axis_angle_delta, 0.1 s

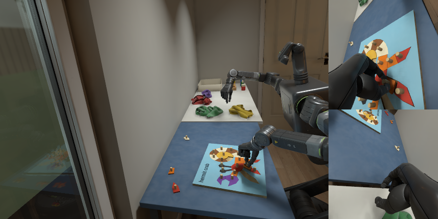R 418 -421 154, 0 0 -100, 46 89 1, 12, tips 15 28 124, 15 66 126, 6 43 74, -10 40 66, -22 40 59. L 340 280 41, 16 7 -98, -40 92 0, 0, tips 15 -37 124, 16 -59 125, 6 -45 62, -11 -42 56, -22 -42 51. Base. Camera 441 1207 639, 29 -91 -30, -96 -27 -11

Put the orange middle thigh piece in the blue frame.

right position: 0.0 0.0 0.0; rotation: -0.53 0.84 0.14 0.1; gripper: 1.2; thumb: 0.0 -0.1 0.0; index: 0.0 0.0 -0.1; middle: 0.0 0.0 0.0; ring: 0.0 0.0 0.0; little: 0.0 0.0 0.0
left position: 0.2 0.0 0.0; thumb: 0.2 -1.4 -0.5; index: 0.2 1.3 -0.5; middle: 0.0 0.0 0.0; ring: 0.0 0.0 0.0; little: 0.0 0.0 0.0
base: 0.0 0.0 0.0
